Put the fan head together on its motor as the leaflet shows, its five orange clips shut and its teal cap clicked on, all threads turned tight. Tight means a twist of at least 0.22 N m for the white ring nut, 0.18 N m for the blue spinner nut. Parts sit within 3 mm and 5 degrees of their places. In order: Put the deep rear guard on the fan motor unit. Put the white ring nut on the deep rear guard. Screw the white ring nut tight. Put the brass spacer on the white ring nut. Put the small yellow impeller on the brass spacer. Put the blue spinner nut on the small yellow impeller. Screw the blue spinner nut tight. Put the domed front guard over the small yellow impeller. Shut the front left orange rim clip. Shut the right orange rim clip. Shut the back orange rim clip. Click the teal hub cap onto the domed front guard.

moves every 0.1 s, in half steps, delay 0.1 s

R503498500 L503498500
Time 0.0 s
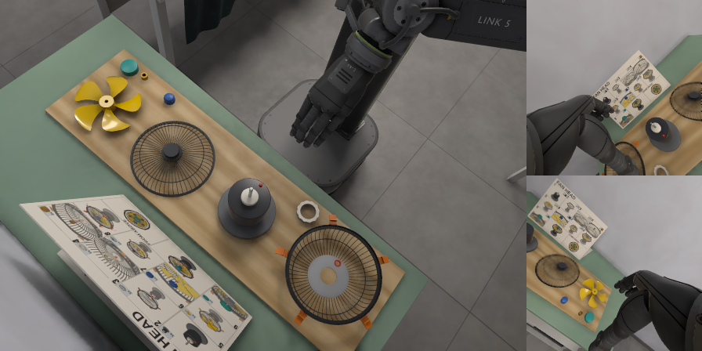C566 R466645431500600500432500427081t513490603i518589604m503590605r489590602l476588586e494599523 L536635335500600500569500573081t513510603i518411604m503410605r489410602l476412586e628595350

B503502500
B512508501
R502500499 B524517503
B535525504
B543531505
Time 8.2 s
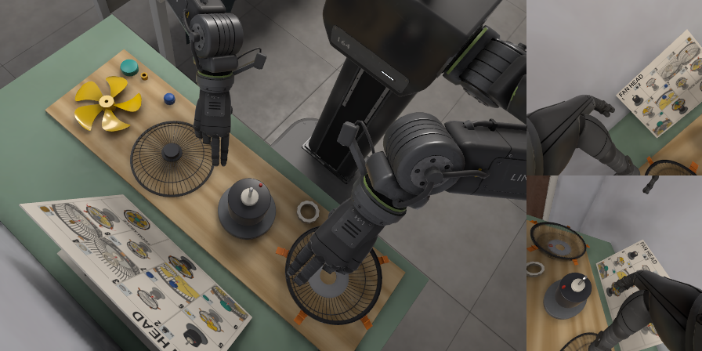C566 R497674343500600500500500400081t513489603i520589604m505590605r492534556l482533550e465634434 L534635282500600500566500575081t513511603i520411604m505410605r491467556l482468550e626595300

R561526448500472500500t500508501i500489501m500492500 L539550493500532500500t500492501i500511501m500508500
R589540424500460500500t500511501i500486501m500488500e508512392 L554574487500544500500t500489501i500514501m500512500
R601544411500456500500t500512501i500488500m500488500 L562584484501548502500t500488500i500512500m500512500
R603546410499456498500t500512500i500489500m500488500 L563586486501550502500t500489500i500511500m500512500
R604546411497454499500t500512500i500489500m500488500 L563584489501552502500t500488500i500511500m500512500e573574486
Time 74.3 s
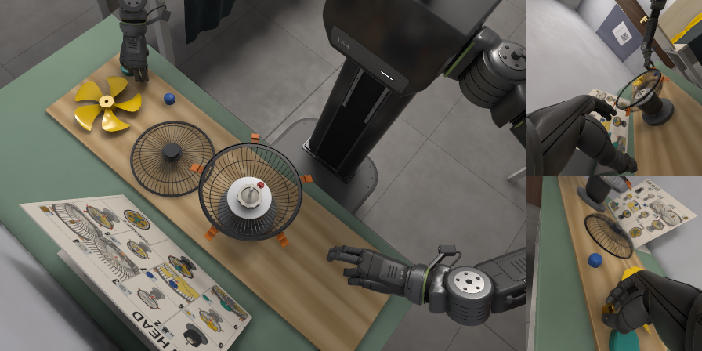C566 R443729417500600500498500400011t513526604i520550605m505548605r492534548l482534543e483641482 L559683285464592513586539467070t513502605i520420605m505420606r492466555l482467550e661640298

R540410448
R560416422t500510497r499501499
R572424404500500500500t500512496i499495498m500494497
R581432396t500513496i499494498
R585436391
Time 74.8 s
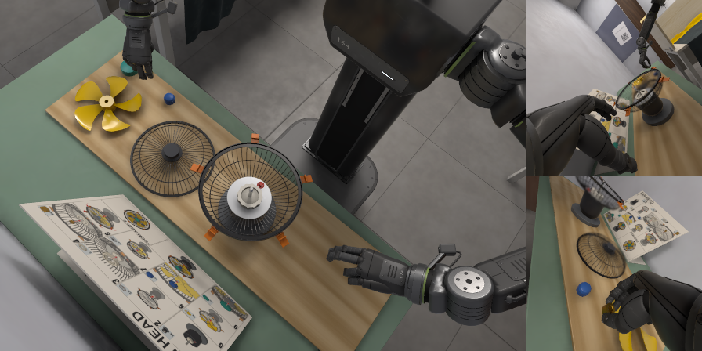C566 R451714407500600500498500400011t513526604i520550605m505548605r491536547l482535543e485637486 L559683285464592513586539466070t513502605i520420605m505420606r492466555l482467550e661640298

R588438391
R586438392m500493497
R586438392
R585438391
R585438391e448528417
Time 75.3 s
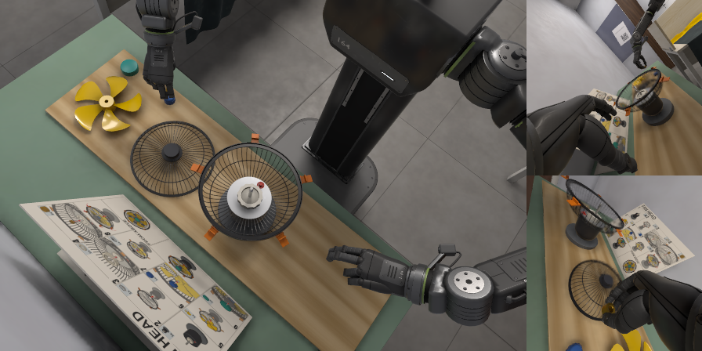C566 R467702386500600500498500400011t513526604i520550605m506549605r491536547l482535542e480640480 L559683285464592513586539466070t513502605i520420605m505420606r492466555l482467550e661640298

R585440391e447524408
R587440389e446518389
R587444389
R588452388
R589462386
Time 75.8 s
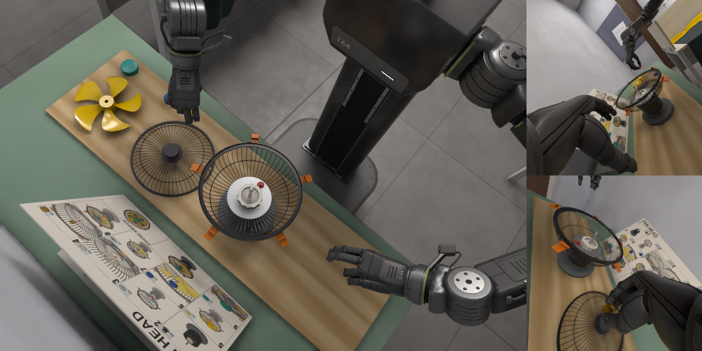C566 R483691364500600500498500400011t513526604i520550605m506549605r491536547l482535542e470645461 L559683285464592513586539466070t513502605i520420605m505420606r492466555l482467550e661640298

R590474384
R592486383
R594492382e498516339
R592498383
R586508392
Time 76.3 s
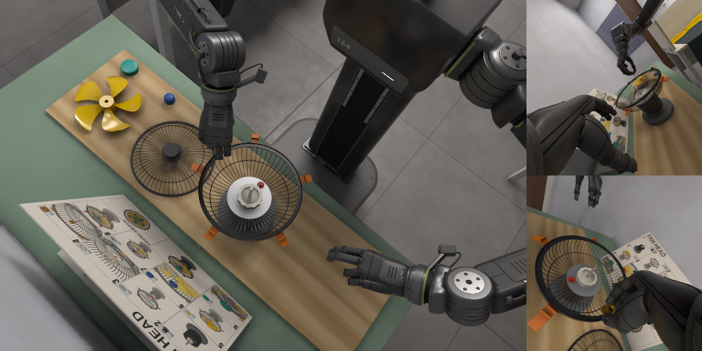C566 R501686342500600501498501400011t513526604i520550605m506549605r491536547l482535542e465649431 L559683285464592513586539467070t513502605i520420605m505420606r492466555l482467550e661640298

R575516407
R552516438
hold
R510506490
hold
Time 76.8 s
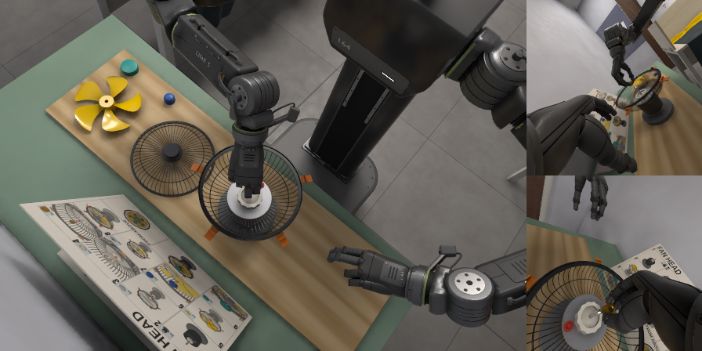C566 R514688325500600501498501400011t513526604i520550605m506549605r491536547l482535542e470652409 L560683284464592513586539467070t513502605i520420605m505420606r492466555l482467550e662640298

hold
hold
hold
hold
R498498504
R496498505
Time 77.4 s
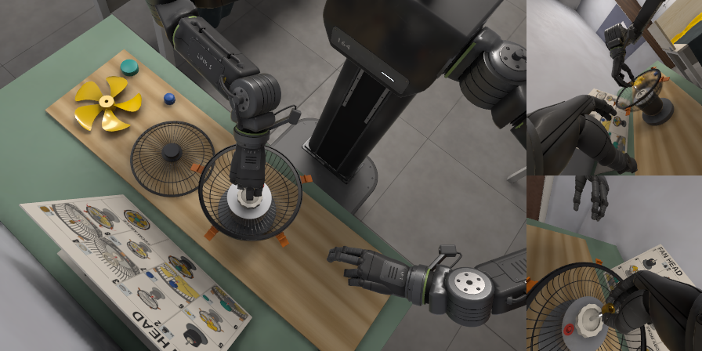C566 R514688324500600500498500400011t513526604i520550605m506549605r491536547l482535542e470652409 L560683285464592513586539467070t513502605i520420605m505420606r492466555l482467550e662640298

hold
hold
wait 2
R499504503
R499508503
R499510503
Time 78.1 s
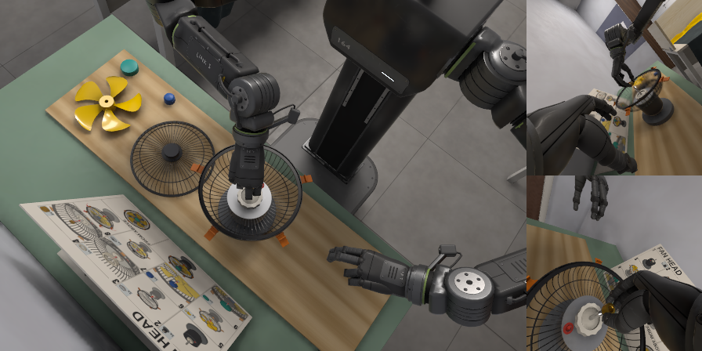C566 R514688324500600500498500400011t513526604i520550605m506549605r491536547l482535542e470652409 L560683285464592513586539467070t513502605i520420605m505420606r492466555l482467550e662640298

R499510503
R499508503
R499508503
R499510503
R501510504
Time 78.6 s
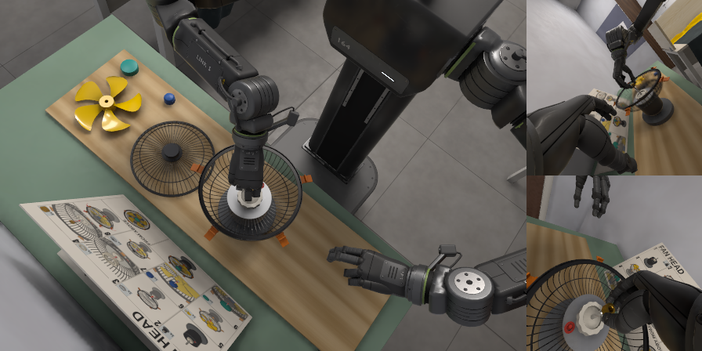C566 R514690324500600500498500400011t513526604i520550605m506549605r491536547l482535542e470653409 L560683285464592513586539467070t513502605i520420605m505420606r492466555l482467550e662640298

hold
hold
hold
R499500503
Rt501512496i499495498m499492496
hold
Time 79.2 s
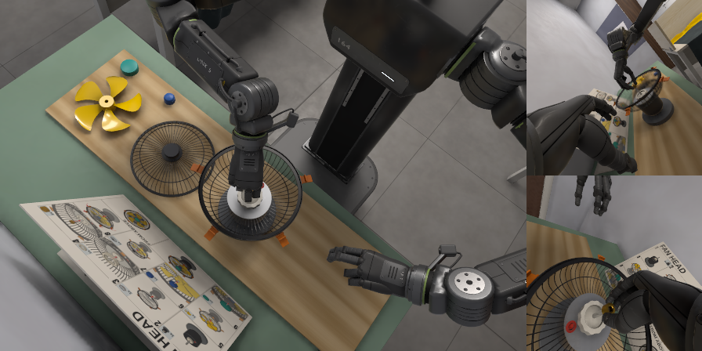C566 R514692325500600500498500400011t513526604i520550605m506549605r491536547l482535542e470654410 L560683285464592513586539467070t513502605i520420605m505420606r492466555l482467550e662640298

R499502503
R499510503
R499522503
R499532503
R499536503
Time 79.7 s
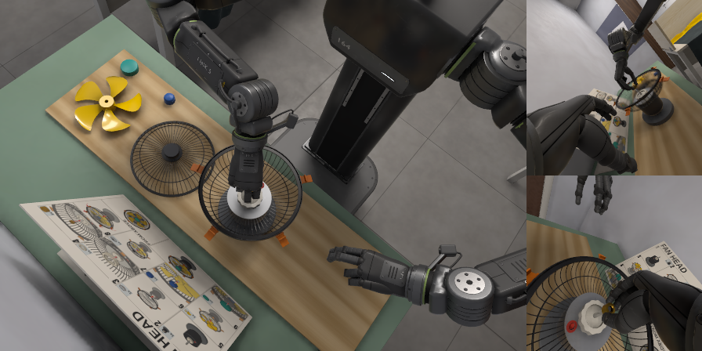C566 R514693324500600500498500400011t513526604i520550605m505548605r491536547l482535542e470655410 L560683285464592513586539467070t513502605i520420605m505420606r492466555l482467550e662640298

R499538503
R501536504 L499498503
R499530503e503510501
R501522504
R499512503
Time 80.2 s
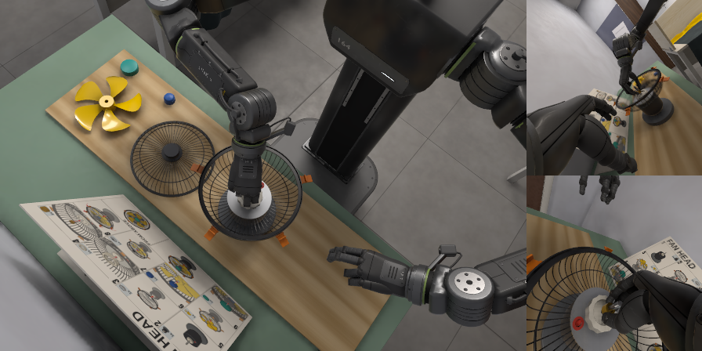C566 R514700324500600500498500400011t513526604i520550605m505548605r491536547l482535542e471658410 L560683285464592513586539467070t513502605i520420605m505420606r492466555l482467550e661640298

hold
hold
hold
Rt500509498i499496499m500494498
Rt500503499i500499499m500498499
Rt500499500i500501500m500501500
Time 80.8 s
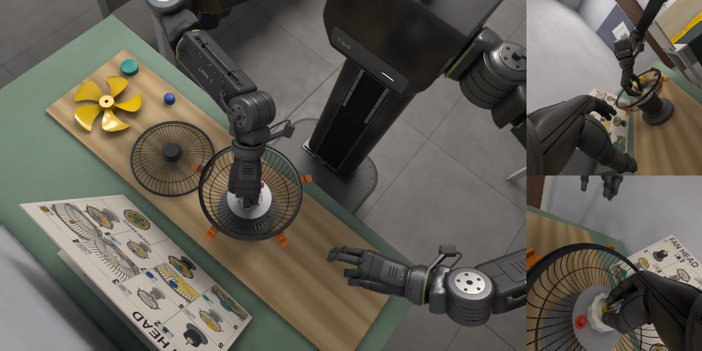C566 R514702324500600500498500400011t513526604i520550605m505548605r491536547l482535542e471659411 L560683284464592513586539467070t513502605i520420605m505420606r492466555l482467550e661640298

Rt500499500i500501500m500501500
Rt500498500i500502500m500502500
Rt500498500i500503500m500502500
Rt500495500i500506500m500507500r500499501l500500501
Rm500508500l501498502
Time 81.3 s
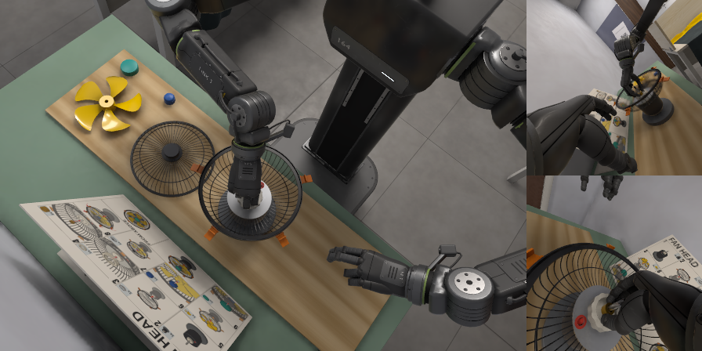C566 R514702324500600500498500400016t513523604i520553605m505551605r491536547l482535542e471659411 L560683285464592513586539467070t513502605i520420605m505420606r492466555l482467550e661640298

Rt499494500r500500504l500499504
Ri500503501m500505501r500499503l501498504
Rt499494501i500503501m500504501r500499506l500499505
R499500503t499493501i501504501m500504501
R499500503m500504501r500500504
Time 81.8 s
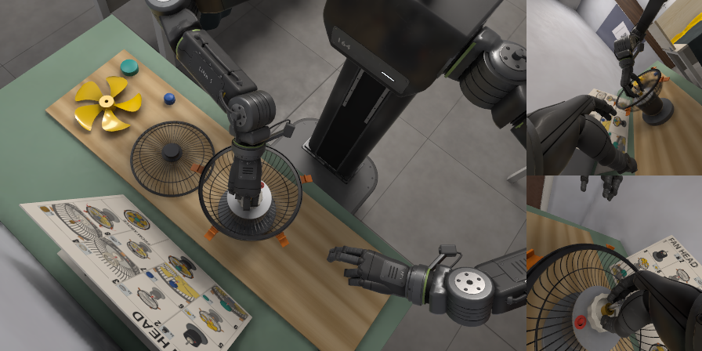C566 R514702324500600500498500400022t513522604i519556605m505557605r491534551l482533547e471658411 L560683285464592513586539467070t513502605i520420605m505420606r492466555l482467550e661640298

R499500503t499494501
R499492503i501504501l501500501
R499452503t499498500i500504500
R495412506i500505500m500503500
R469398526t500497500i499507500m500506500
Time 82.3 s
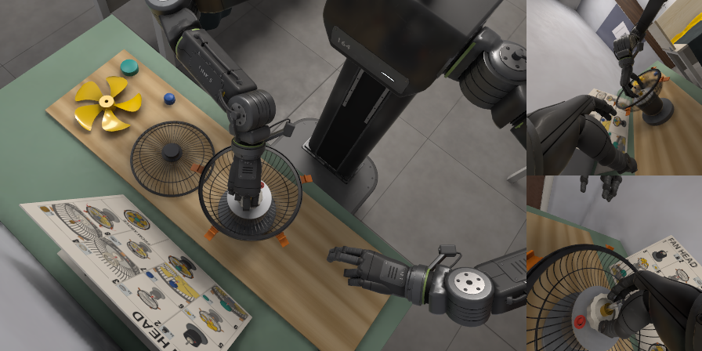C566 R513700325500600500498500400034t512514605i521561606m505561606r491534555l482532550e471658410 L560683284464592513586539467070t513502605i520420605m505420606r492466555l482467550e661640298

R439416552t501497500i500505500
R408448575t501498500
R389472589e478474627
R379490595e486476638
R377500597e496480639
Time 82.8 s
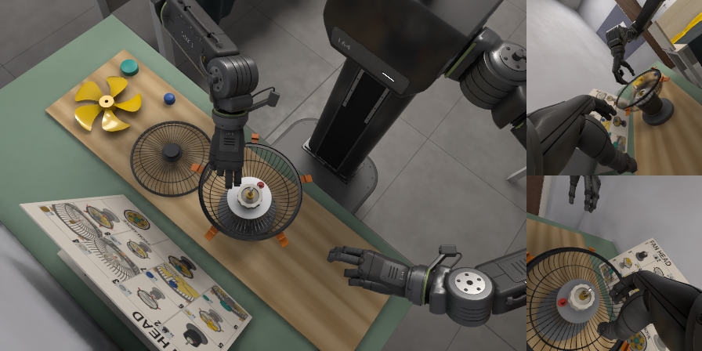C566 R502686333500600500498500400042t513512605i520567606m505567606r491534555l482532550e466650423 L560683285463592513586539467070t513502605i520420605m505420606r492466555l482467550e661640298

R377510597500502500500e506482632
R377518597
R379530595
R380542594
R384552592
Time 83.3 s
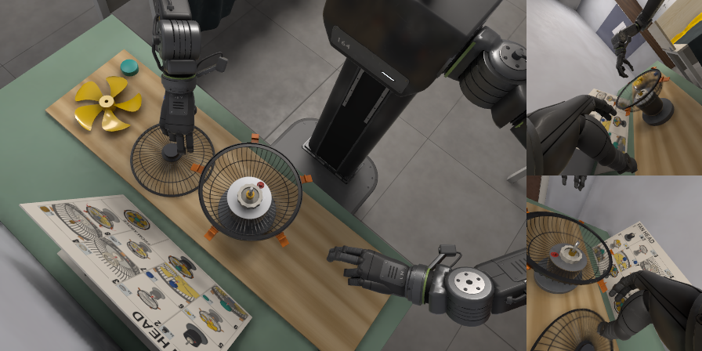C566 R478688351500600499497499400042t513512605i520567606m505567606r491534555l482532550e467647449 L560683285464592513586539467070t513502605i520420605m505420606r492466555l482467550e661640298

R385558591
R384560589
R384560589
R384562589
R387562590501502502500
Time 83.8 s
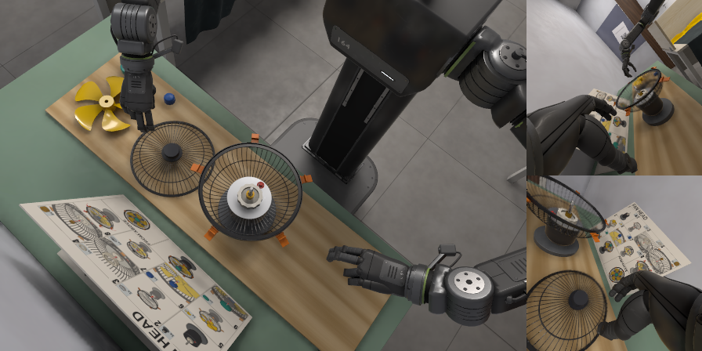C566 R455699368501600499497500400042t513512605i520567606m505567606r491534555l482532550e471646464 L559683285464592513586539467070t513502605i520420605m505420606r492466555l482467550e661640298

R387562590
R387562590
R387562590
R392558584
R421542562
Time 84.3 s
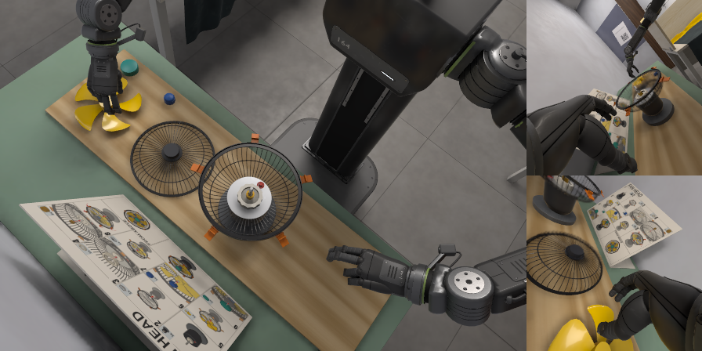C566 R433711385501600500496500400042t513512605i520567606m505567606r491534555l482532550e473648467 L559683285464592513586539467070t513502605i520420605m505420606r492466555l482467550e661640298

R456524535
hold
hold
hold
hold
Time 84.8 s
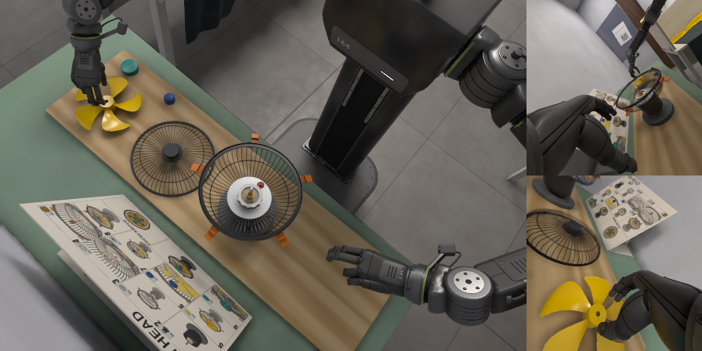C566 R422717393500600500496500400042t513512605i520567606m505567606r491534555l482532550e472651464 L559683285464592513586539466070t513502605i520420605m505420606r492466555l482467550e661640298

R501498502
hold
R503508501500498500500e498500494
R503528501500494500500e494506485
R504540499500492500500
R503540501
